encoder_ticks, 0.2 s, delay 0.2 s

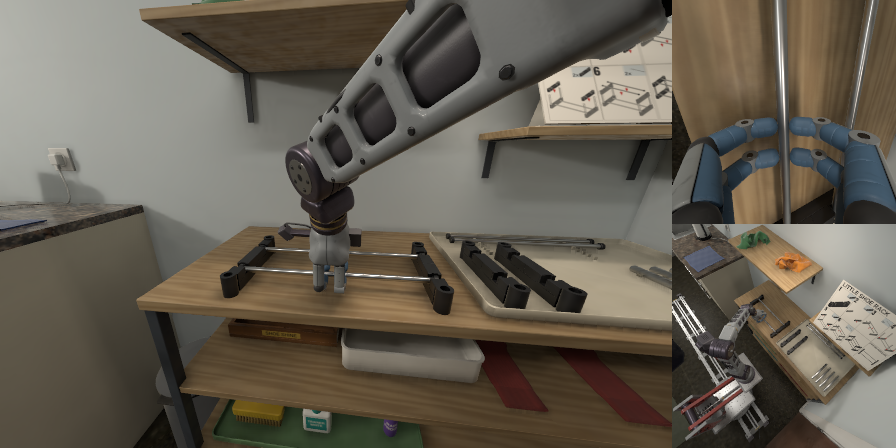R joints -38 1 111 -20 49 49, 735 255 24, 42 0 -91, 91 0 42, 11, tips 18 -13 130, 18 13 130, -18 13 130, -18 -13 129. Torso joints 95. Base. Head 7 18. Camera 327 201 271, 94 11 -31, 12 -99 0
1615,2062,3313,1822,2609,2604,11,18,-13,130,18,13,130,-18,13,130,-18,-13,129,95,0,0,2048,2127,2252

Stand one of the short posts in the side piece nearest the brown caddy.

1639,2021,3301,1837,2659,2600,21,18,-18,131,18,18,130,-18,18,130,-18,-18,130,95,0,0,2048,2125,2252
